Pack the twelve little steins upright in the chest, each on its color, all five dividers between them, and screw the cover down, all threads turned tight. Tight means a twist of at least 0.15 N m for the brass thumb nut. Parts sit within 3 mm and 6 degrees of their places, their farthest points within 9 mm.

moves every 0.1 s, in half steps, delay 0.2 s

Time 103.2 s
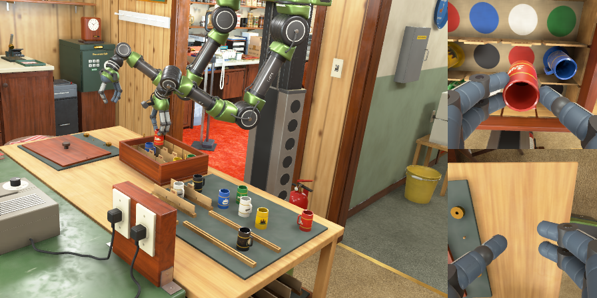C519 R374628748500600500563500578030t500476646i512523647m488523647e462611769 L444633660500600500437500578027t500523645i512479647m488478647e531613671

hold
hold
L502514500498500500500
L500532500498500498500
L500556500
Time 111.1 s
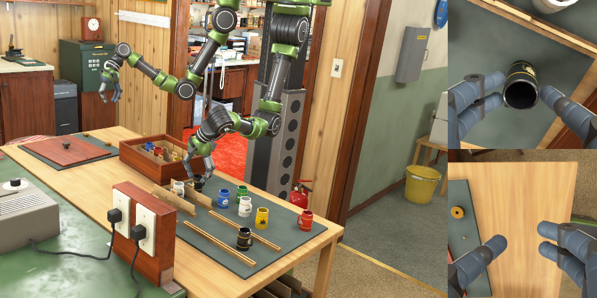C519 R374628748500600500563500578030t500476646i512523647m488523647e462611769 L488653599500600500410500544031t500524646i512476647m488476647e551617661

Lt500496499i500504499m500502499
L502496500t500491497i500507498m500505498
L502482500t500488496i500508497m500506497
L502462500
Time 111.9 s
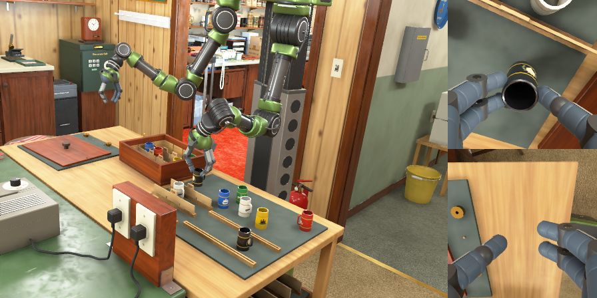C519 R374628748500600500563500578030t500476646i512523647m488523647e462611769 L488642599500600499410500544027t500522645i512477647m488478646e550616659

L463422556502512500500t500489497i500511497m500509498
L446460584500518500500t500488496i500512496m500510497
L433488603500522500500t500487496i500513496
L429496609500524500500
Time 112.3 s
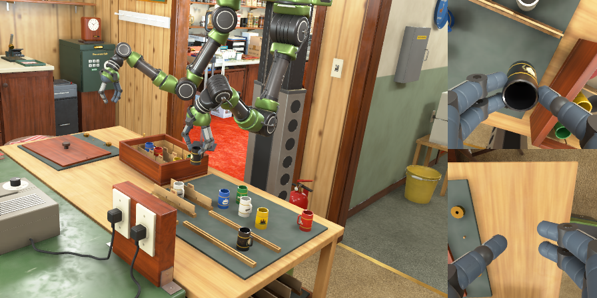C519 R374628747500600500563500578030t500476646i512523647m488523647e462611769 L482627608500600500413500550027t500522645i512477647m488478646e545614657

L427498609502524500500t500489497i500511497m500508498
L427498609502522500500t500491498i500509498m500507499
L427500607502522500500t500490497i500510497m500508498
L429500605502522502500t500488496i500511497m500509497
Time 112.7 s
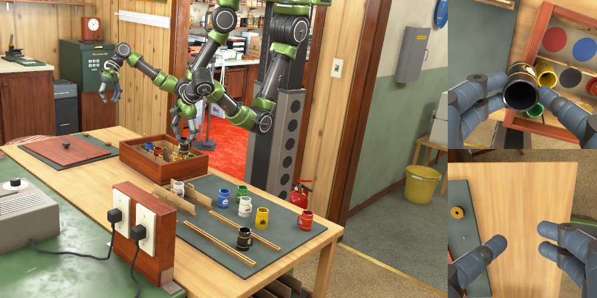C519 R374628748500600500563500578030t500476646i512523647m488523647e462611769 L469627628501600500421501562027t500522645i512477647m488478646e541615663

L440506593500520502500t500487495i500512496m500510497
L453512576500516502500
L470524549t500487496
L487532523502504500500t500491498i500509498m500507498
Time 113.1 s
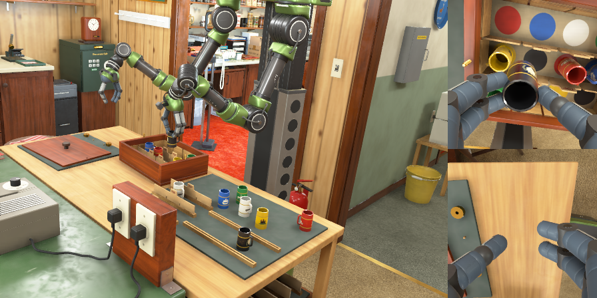C519 R374628748500600500563500578030t500476646i512523647m488523647e462611769 L457628645500600499430501571027t500522645i512477647m488478646e537614667

L498528506502502500500
hold
hold
hold
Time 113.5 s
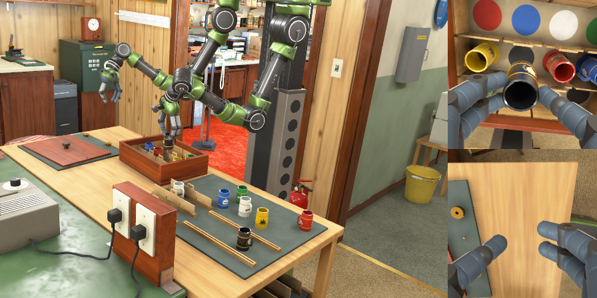C519 R374628748500600500563500578030t500476646i512523647m488523647e462611769 L455633648500600500431500573027t500522645i512477647m488479646e537615669

hold
L504514500498500500500
L502532500
L502556500
L502570500498500500500
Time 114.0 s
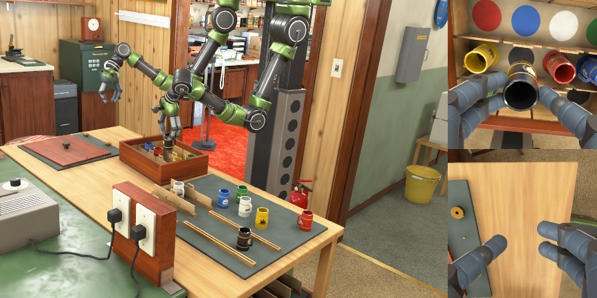C519 R374628748500600500563500578030t500476646i512523647m488523647e462611769 L455634648500600500431501573027t500522646i512477647m488479646e538615669

L504574500
L504566500
L504550500
L502532500t500493498i500507498m500505499
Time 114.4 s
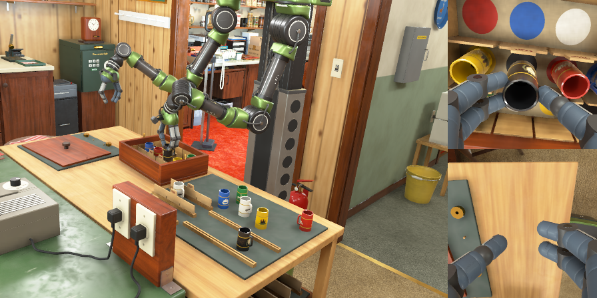C519 R374628748500600500563500578030t500476646i512523647m488523647e462611769 L455647648501600499431502573027t500522646i512477647m488479646e542616671

L502516500t500498499i500502499m500502499
L502506500t500501500i500499500m500499500
Lt500502500i500498500m500498500
Lt500503500i500497500m500497500
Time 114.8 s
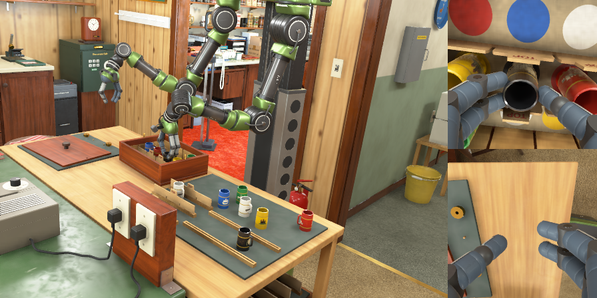C519 R374628748500600500563500578030t500476646i512523647m488523647e462611769 L455652648501600499431502572029t500523646i512477647m488478647e543617672

Lt500504500i500496500m500496500
Lt500504500m500496500
hold
hold
Lm500499500
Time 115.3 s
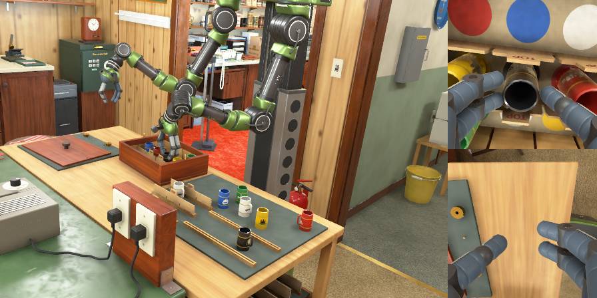C519 R374628748500600500563500578030t500476646i512523647m488523647e462611769 L455653648501600499431502572039t500528646i512472647m488473647e543617672

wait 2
L502482500
L504462498
L506432490
L513414481500498500500t500495500i500505500m500504500
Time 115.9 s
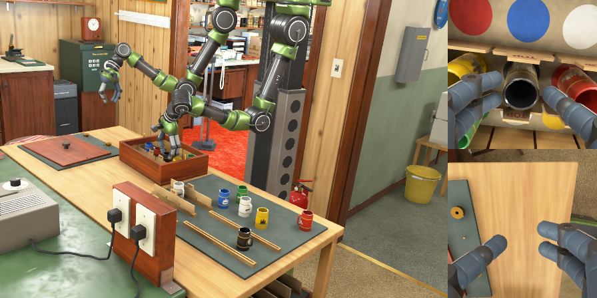C519 R374628748500600500563500578030t500476646i512523647m488523647e462611769 L455650648501600499431502573040t500529646i512472647m488472647e543617672

L522424465500492500500t500488500i500513500m500512500
L530450451500484500500t500488500i500513500m500512500
L541476432500476500500t500498499i500502499m500502499
L550488416500470500500t500493498i500506498m500505499
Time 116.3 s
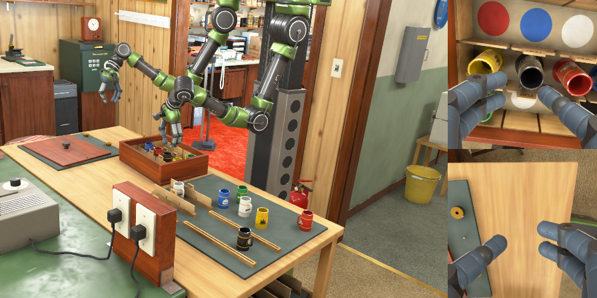C519 R374628748500600500563500578030t500476646i512523647m488523647e462611769 L458637642501600498428501569021t500519646i512481647m488481647e541616669

L558496400500466500500t500498500i500502500m500501500
L563498393500464500500t500493499i500506499m500506499
L565500389500464500500t500491497i500508498m500508498
L565500387500464500500t500500501i500501500m500502500
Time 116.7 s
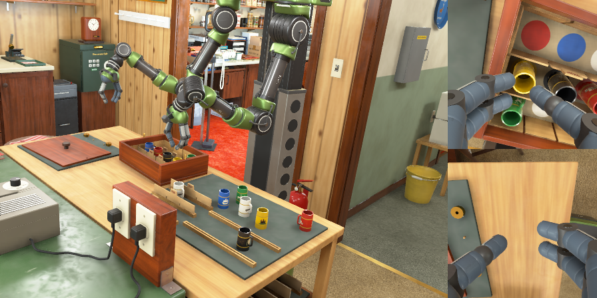C519 R374628748500600500563500578030t500476646i512523647m488523647e462611769 L467636625501600499416501554013t500515645i512485646m488484646e544616665

L567500387500464500500t500499500i500501500m500501500
L567498387498464500500t500505502i500497501m500498501
L567498387498464500500t500503501
L565498387498464500500i500498501
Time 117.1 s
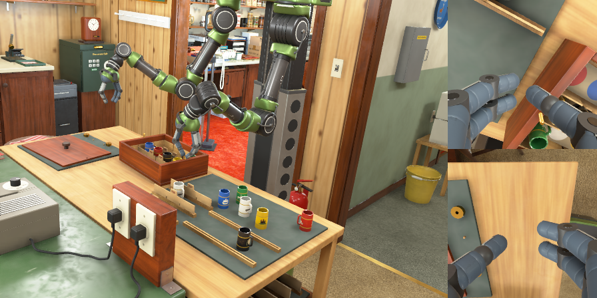C519 R374628748500600500563500578030t500476646i512523647m488523647e462611769 L479636605500600500406500533008t500512644i512488646m488487646e546615659

L565500387498462500500m500499501
L565500387500462500500
L565498387500464500500
L567498389498464500500
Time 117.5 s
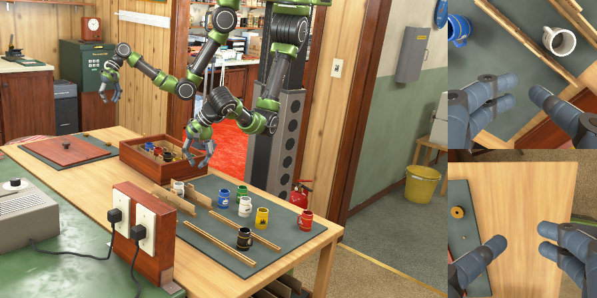C519 R374628748500600500563500578030t500476646i512523647m488523647e462611769 L490636584500600500401500510012t500515645i512486647m488486647e548613651

L567498389498464500500
L567498389498464500500
L565498387498464500500
L565498387498464500500
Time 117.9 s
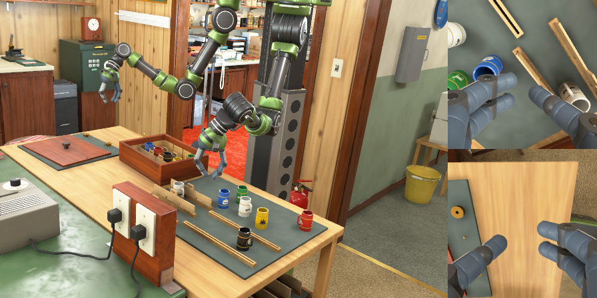C519 R374628748500600500563500578030t500476646i512523647m488523647e462611769 L501636563500600500401500488012t500515645i512486647m488486647e549609641

L565498389498464500500
L565498389500464500500
L565498389500464500500
L565498389498464500500
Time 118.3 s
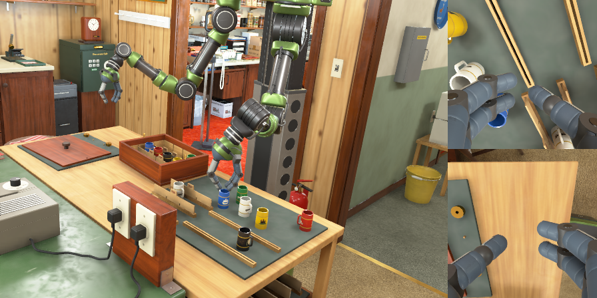C519 R374628747500600500563500578030t500476646i512523647m488523647e462611769 L513636543500600501406500466012t500515645i512486647m488486647e551602629

L563498395498464500500
L556498404498468500500
L548508420498472500500
L537518438498478500500
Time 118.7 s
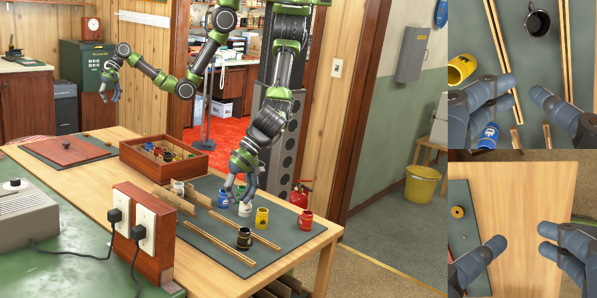C519 R374628747500600500563500578030t500476646i512523647m488523647e462611769 L524636523500600501416500446012t500515645i512486647m488486647e554592616

L524530461498486500500
L513534481
L506526494
hold
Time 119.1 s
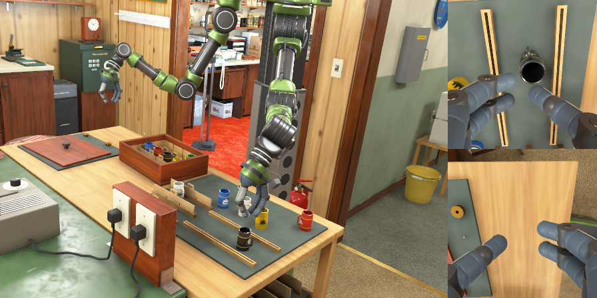C519 R374628747500600500563500578030t500476646i512523647m488523647e462611769 L529641513500600501422500438012t500515645i512486647m488486647e555585610

hold
hold
hold
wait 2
L498496504
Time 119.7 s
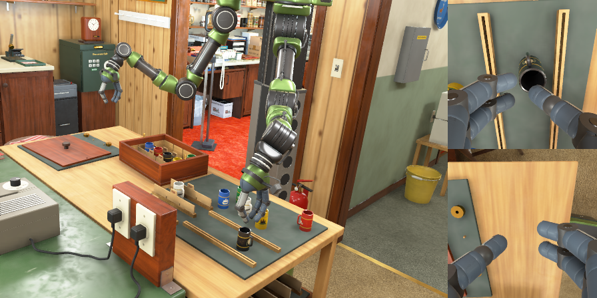C519 R374628747500600500563500578030t500476646i512523647m488523647e462611769 L529643513500600500422500438012t500515645i512486647m488486647e555585610

hold
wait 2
L502508504
L502520506
L504534506
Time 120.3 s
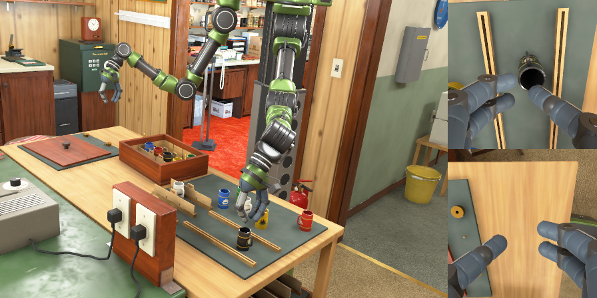C519 R374628747500600500563500578030t500476646i512523647m488523647e462611769 L528643513500600500422500438012t500515645i512486647m488486647e555585610

L502540506
L502536506
L502530504t500496500i500504500m500505500
L502518504t500495500i500505500
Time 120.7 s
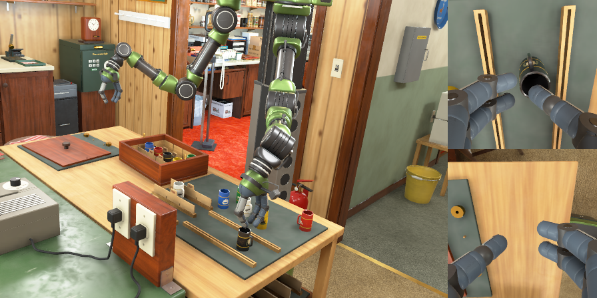C519 R374628747500600500563500578030t500476646i512523647m488523647e462611769 L529649514500600500422500438012t500515645i512486647m488486647e555586610

L502508502t500495500i500505500m500506500
Lt500495500i500505500m500506500
Lt500495500i500505500m500506500
Lt500499499i500501499m500502499
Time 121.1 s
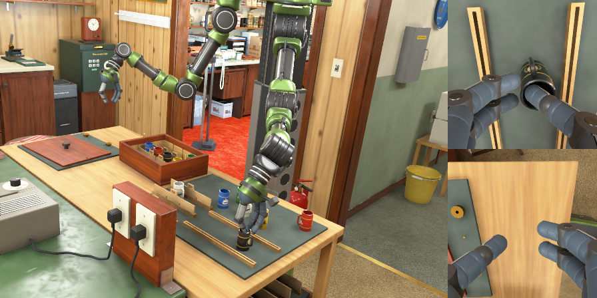C519 R374628747500600500563500578030t500476646i512523647m488523647e462611769 L529653514500600500422500438002t500510645i512491647m488491647e555585610

Lt500494497i500505498m500505498
Lt500488494i500509496m500509495
L500494504t500486493i500511495m500511495
L500480504
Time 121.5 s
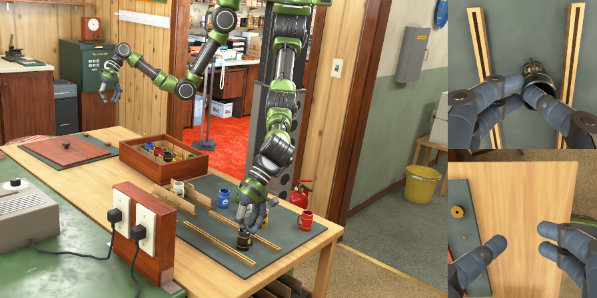C519 R374628747500600500563500578030t500476646i512523647m488523647e462611769 L529653514500600500422500438000t500507645i512493646m488494647e555585610

L500460502
L500426502
L500398504i500511495
L497382512
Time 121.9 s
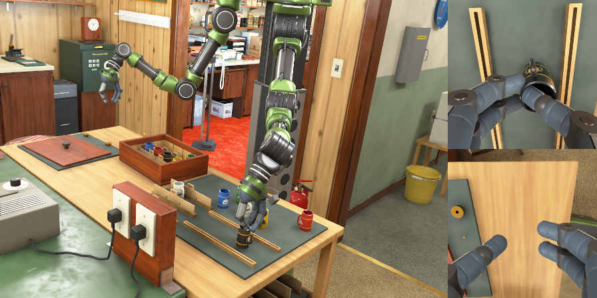C519 R374628747500600500563500578030t500476646i512523647m488523647e462611769 L529649514500600500422500438000t500506644i512494646m488495646e555586611

L491388526
L478422551500508500500
L465458577500518500500
L454486600502526500500
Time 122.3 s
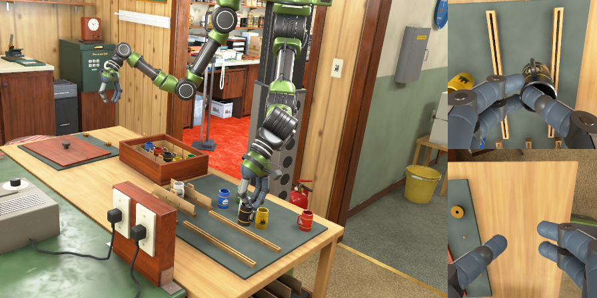C519 R374628747500600500563500578030t500476646i512523647m488523647e462611769 L528630516500600500422500438000t500506644i512494646m488495646e555589613

L445494612502528500500
L443498620502528500500
L443498622500528500500
L443500624500526500500
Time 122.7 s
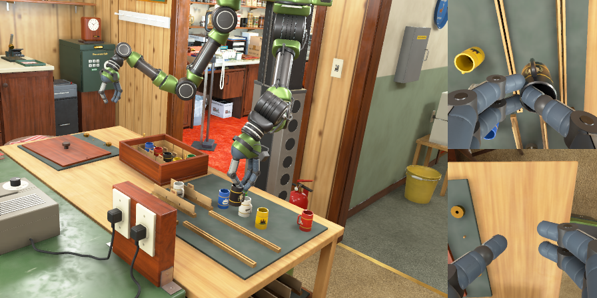C519 R374628747500600500563500578030t500476646i512523647m488523647e462611769 L519626534500600500413500450000t500506644i512494646m488495646e552599625

L443500622502526500500
L443500622502528500500
L443500622502528500500
L441500622502528500500
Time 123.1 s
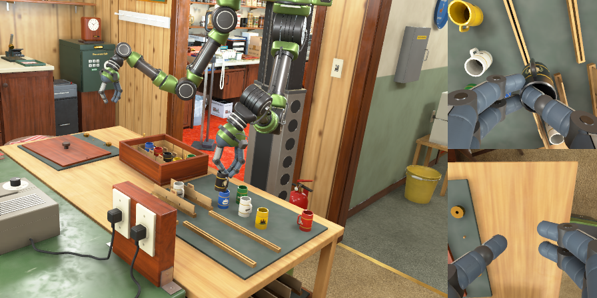C519 R374628748500600500563500578030t500476646i512523647m488523647e462611769 L509626555500600499406500465000t500506644i512494646m488495646e550608638

L441500622502528500500
L443500620502528500500
L443500620500526500500
L445498620500526500500
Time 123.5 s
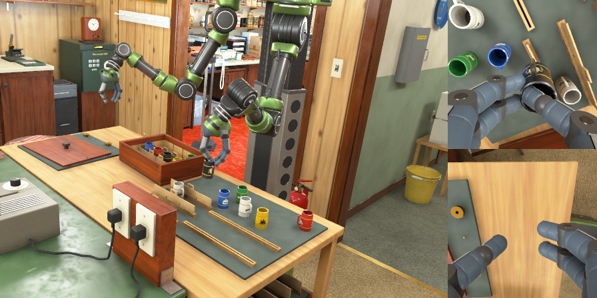C519 R374628748500600500563500578030t500476646i512523647m488523647e462611769 L499626577500600500402500482000t500506644i512494646m488495646e549613650

L445498620502526502500
L445498620502528502500
L445500620502528500500
L443500620502528500500
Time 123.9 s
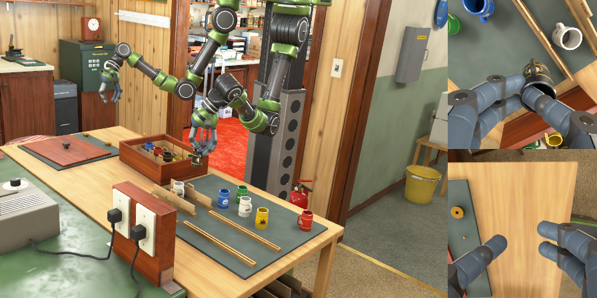C519 R374628748500600500563500578030t500476646i512523647m488523647e462611769 L488626599500600499400500499000t500506644i512494646m488495646e549616660

L443500620502526500500
L443498620502526502500
L445498620502526502500
L445498620502526502500
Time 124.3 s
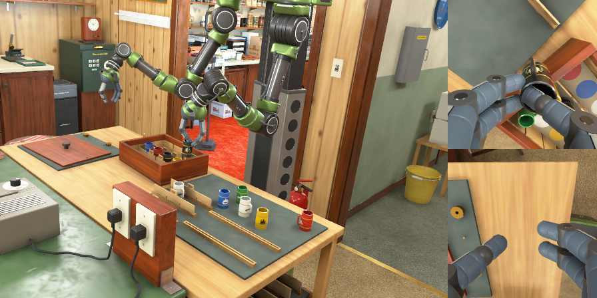C519 R374628748500600500563500578030t500476646i512523647m488523647e462611769 L478627621501600499401501516000t500506644i512494646m488495646e549617668

L445500620500528500500
L445500620500528500500
L445498618502528500500
L445498618502526502500
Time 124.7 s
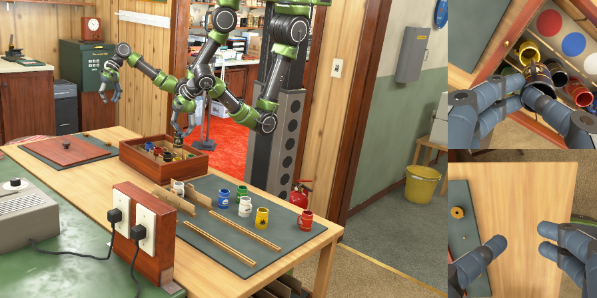C519 R374628748500600500563500578030t500476646i512523647m488523647e462611769 L468627642500600499405501532000t500506644i512494646m488495646e547618673

L445498618502526502500
L445498616502526502500
L447500610502526500500
L456506594502522500500
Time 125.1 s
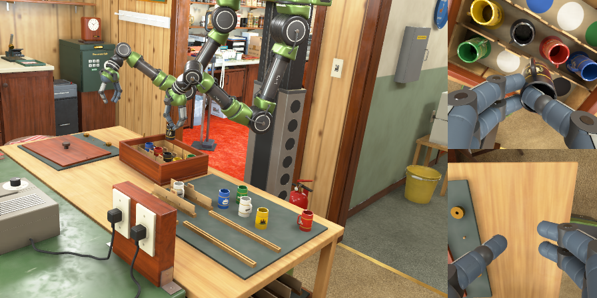C519 R374628748500600500563500578030t500476646i512523647m488523647e462611769 L457627664500600499412501548000t500506644i512494646m488495646e542617676

L467516575502516500500
L482528545502510502500
L493534520t500489495
L502526506
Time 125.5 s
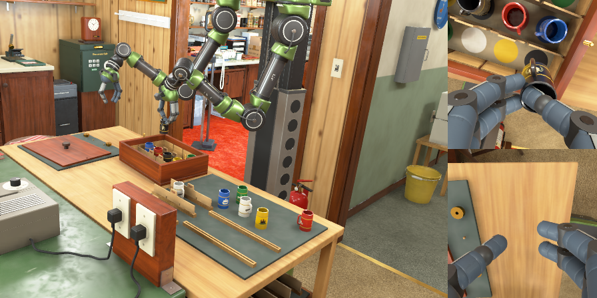C519 R374628748500600500563500578030t500476646i512523647m488523647e462611769 L449629680501600500419501558000t500506644i512494646m488495646e538616679

hold
hold
L502500498
hold
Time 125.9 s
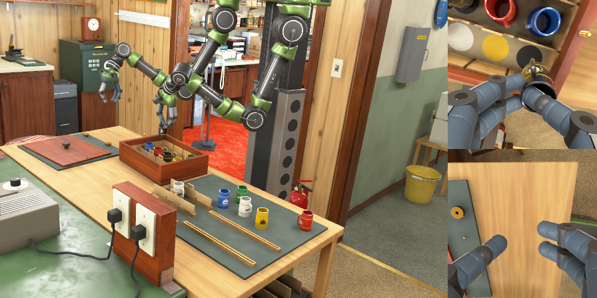C519 R374628748500600500563500578030t500476646i512523647m488523647e462611769 L449633682500600500420500559000t500506644i512494646m488495646e540616680

L502502498498500500500
L502512500496500496500
L500530500494500492500
L500554500494500492500
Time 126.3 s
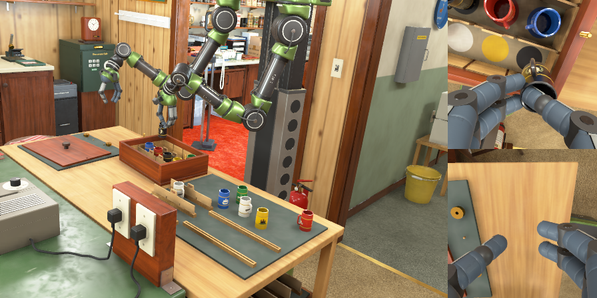C519 R374628748500600500563500578030t500476646i512523647m488523647e462611769 L449634682501600499420501559000t500506644i512494646m488495646e540616680

L502570500
L504574500
L504566500
L504550498
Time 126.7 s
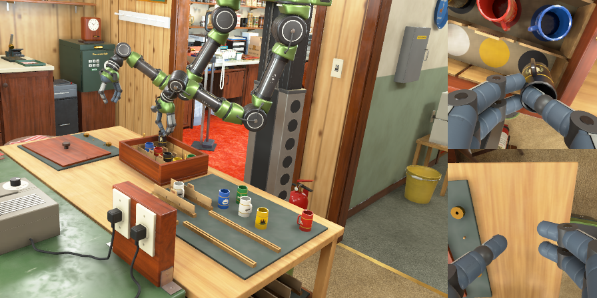C519 R374628748500600500563500578030t500476646i512523647m488523647e462611769 L448645682505600497420506559000t500506644i512494646m488495646e541617680

L504532498
L502514500
hold
hold
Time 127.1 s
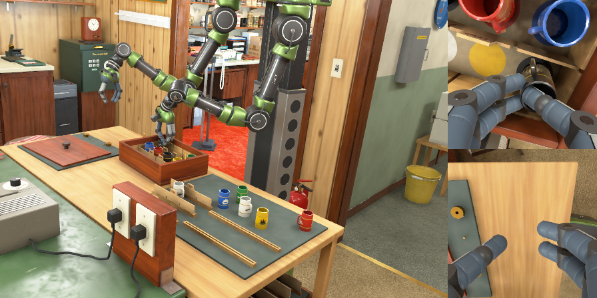C519 R374628748500600500563500578030t500476646i512523647m488523647e462611769 L449652681505600497420506559000t500506644i512494646m488495646e544618680

Lt500491496i500509496m500507497
Lt500497499i500503499m500502499
Lt500501500i500499500m500499500
Lt500502500i500498500m500498500
Lt500503500i500497500m500497500
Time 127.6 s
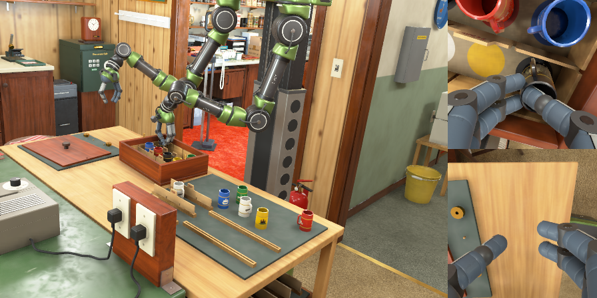C519 R374628748500600500563500578030t500476646i512523647m488523647e462611769 L448652682504600497420506559000t500507645i512494646m488494646e544618680

L502500498t500503500i500497500m500497500
hold
Lt500502500i500498500m500497500
Lt500502500i500498500m500497500
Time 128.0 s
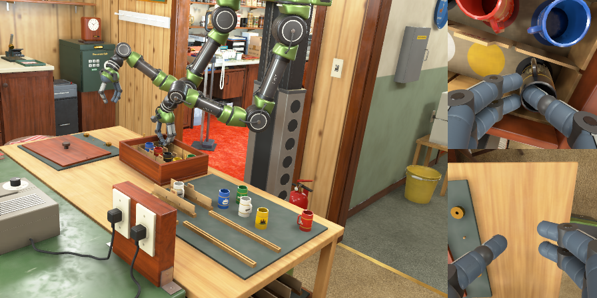C519 R374628748500600500563500578030t500476646i512523647m488523647e462611769 L448652682504600497420506559002t500510645i512490646m488491646e544618680

hold
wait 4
L504500498
L506500498
hold
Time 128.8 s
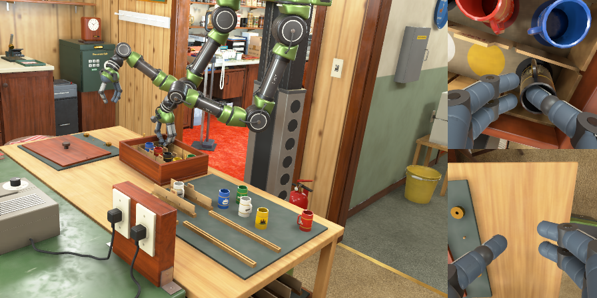C519 R374628748500600500563500578030t500476646i512523647m488523647e462611769 L448652681504600497420506559007t500512645i512488646m488488646e544618680

hold
hold
L502482500
L504462498
L509430488
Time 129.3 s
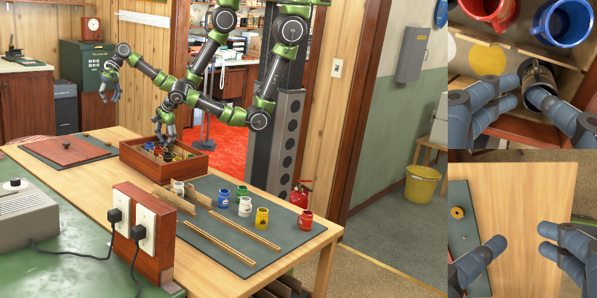C519 R374628748500600500563500578030t500476646i512523647m488523647e462611769 L449652681504600497420506559007t500512645i512488646m488488646e544618680

L519412475500498500500t500505500i500495500m500495500
L538424448500494500500t500514500i500487500m500487500
L557452422500488500500t500519500i500482500m500482500
L570478403500486500500i500485500
